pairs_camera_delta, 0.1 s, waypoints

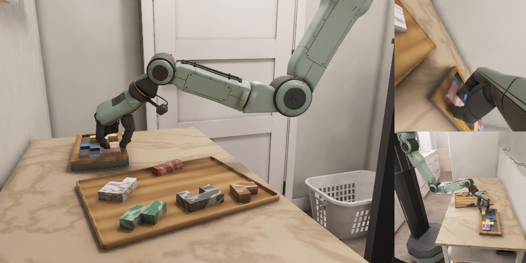R -236 34 921, -14 76 63, -96 5 -28, 13, tips 19 33 149, 21 77 150, 8 54 76, -14 52 67. Base. Camera 316, -1 -97 -25

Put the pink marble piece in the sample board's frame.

position x=+0 y=-19 z=-6 rotation rx=+0.1 ry=-0.2 rz=+0.1 grip=+4 thumb thumb_x=+0 thumb_y=-2 thumb_z=-1 index index_x=-1 index_y=+2 index_z=-1 middle middle_x=+0 middle_y=+0 middle_z=+2 ring ring_x=+0 ring_y=-2 ring_z=+6 | base forward=+1 left=+0 turn_left=+0.0
